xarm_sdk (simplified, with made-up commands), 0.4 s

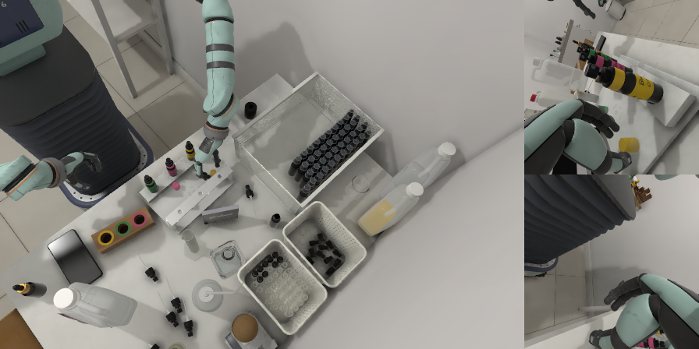R 434 -41 91, 29 14 -95, -60 80 -6, 38, tips 13 14 105, 20 64 106, 5 65 105. L 594 219 43, 34 5 -94, -13 99 0, 29, tips 13 -19 105, 20 -61 105, 6 -61 105. Base. Camera 917 9 928, -23 32 -92, 66 74 9
right.set_servo_cartesian([434.3, -41.1, 91.1, -176.1, 18.1, -141.8])
right.set_gripper_position(400)
right.move_thumb(12.8, 14.1, 104.5)
right.move_index(20.3, 64.2, 105.7)
right.move_middle(5.2, 65.0, 105.0)
left.set_servo_cartesian([594.4, 219.3, 43.4, 179.7, 20.2, -172.4])
left.set_gripper_position(310)
left.move_thumb(12.6, -19.2, 104.6)
left.move_index(19.5, -61.1, 105.1)
left.move_middle(5.6, -61.4, 104.9)
base.move(0.0, 0.0, 0.0)

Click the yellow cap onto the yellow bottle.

right.set_servo_cartesian([434.4, -40.8, 91.0, -176.1, 18.1, -141.8])
right.set_gripper_position(401)
right.move_thumb(12.8, 13.8, 104.5)
right.move_index(20.3, 64.3, 105.7)
right.move_middle(5.2, 65.1, 105.0)
left.set_servo_cartesian([597.6, 219.8, 28.2, 179.9, 20.0, -172.0])
left.set_gripper_position(177)
left.move_thumb(12.6, -25.5, 104.6)
left.move_index(19.5, -54.4, 105.1)
left.move_middle(5.6, -53.9, 105.0)
base.move(0.1, 0.1, 0.0)
